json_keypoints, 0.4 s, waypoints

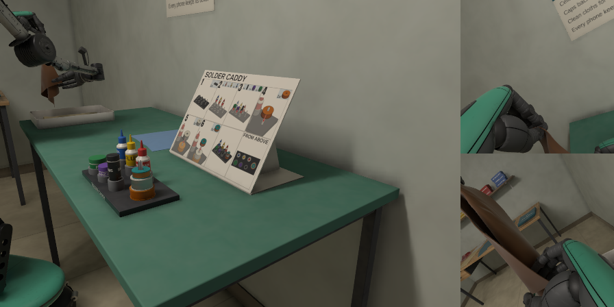R 490 -60 196, -46 84 -28, 87 49 1, 30, tips 15 24 124, 21 69 125, 4 69 126, -13 70 122, -28 73 109. L 509 -9 392, 44 -41 -80, -76 30 -57, 0, tips 11 -44 124, 21 -49 125, 4 -51 127, -12 -47 122, -28 -49 109. Base. Camera -794 -1180 334, 93 22 -30, 24 -97 0
{"right": {"points": [545.2, -161.3, 229.5, 467.6, -72.6, 195.6, 511.4, -48.2, 196.3], "thumb": [15.1, 24.2, 124.2], "index": [21.1, 69.4, 125.5], "middle": [3.8, 69.4, 125.5], "ring": [-12.7, 70.3, 122.0], "little": [-27.9, 72.5, 109.4]}, "left": {"points": [456.3, 40.1, 487.9, 501.0, -5.5, 385.9, 516.3, -11.6, 397.3], "thumb": [11.2, -43.8, 123.5], "index": [21.1, -48.8, 125.2], "middle": [4.0, -50.5, 127.2], "ring": [-12.3, -47.2, 121.9], "little": [-28.0, -49.3, 109.1]}, "base": [0.0, 0.0, 0.000]}

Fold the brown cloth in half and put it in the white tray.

{"right": {"points": [545.1, -161.3, 229.5, 467.5, -72.6, 195.6, 511.5, -48.2, 196.3], "thumb": [15.2, 24.4, 124.4], "index": [21.1, 69.1, 125.3], "middle": [3.8, 69.2, 125.4], "ring": [-12.8, 70.2, 122.0], "little": [-27.1, 72.2, 109.3]}, "left": {"points": [456.2, 40.1, 488.0, 500.9, -5.5, 385.8, 516.4, -11.6, 397.4], "thumb": [19.4, -76.3, 106.0], "index": [18.8, -28.8, 115.1], "middle": [5.0, -36.8, 119.2], "little": [-27.9, -49.6, 109.1]}}
